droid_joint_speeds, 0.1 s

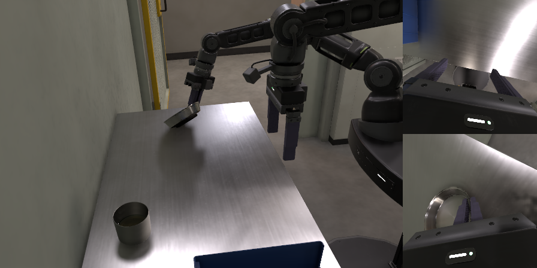R joints 42 50 47 62 -45 62 49, 687 -379 939, 33 16 -93, -71 -61 -36, 8. L joints -49 26 -42 83 -3 81 10, 515 137 1097, 0 0 -100, 0 -100 0, 110. Torso joints 544. Camera 750 789 1514, -7 -86 -50, -99 11 -5

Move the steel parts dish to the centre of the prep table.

[0.01, -0.07, 0.01, 0.07, 0.02, 0.01, 0.04, 0.68, -0.02, -0.03, -0.01, 0.03, -0.02, -0.01, 0.01, 0.00, 0.002]
